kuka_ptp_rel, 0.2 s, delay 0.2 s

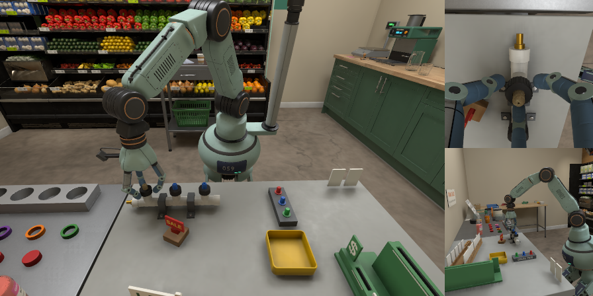R joints 37 19 97 8 55 169, 390 -290 83, 1 0 -100, -86 50 -1, 40, tips 0 -28 146, 25 14 146, -24 14 147. Torso joints 163. Base. Camera 857 -96 499, -85 5 -52, 6 100 1

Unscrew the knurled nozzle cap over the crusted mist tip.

PTP_REL {A1 0.00, A2 0.00, A3 0.00, A4 0.02, A5 0.00, A6 -1.53}
GRIP(30.4)
SET_thumb({thumb_x 0.0, thumb_y 2.6, thumb_z 0.0})
SET_index({index_x -2.0, index_y -1.1, index_z 0.0})
SET_middle({middle_x 2.0, middle_y -1.4, middle_z 0.0})
